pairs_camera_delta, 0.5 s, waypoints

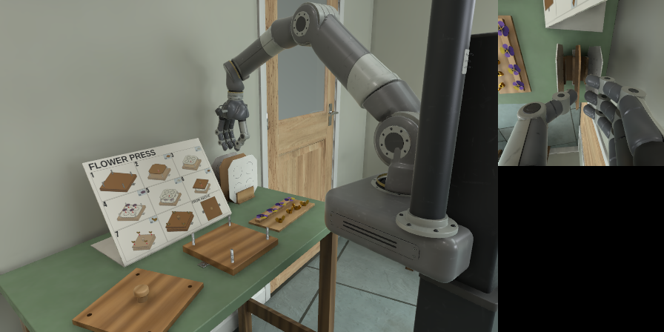R -60 -85 1270, -5 94 33, -77 -25 59, 11, tips 0 -18 175, 30 16 178, 0 16 178, -30 16 178. Base. Camera 1279, -3 -96 -27

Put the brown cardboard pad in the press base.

position x=+1 y=+49 z=+13 grip=+1 thumb thumb_x=+0 thumb_y=+0 thumb_z=+0 index index_x=+0 index_y=+1 index_z=+0 middle middle_x=+0 middle_y=+1 middle_z=+0 ring ring_x=+0 ring_y=+1 ring_z=+0
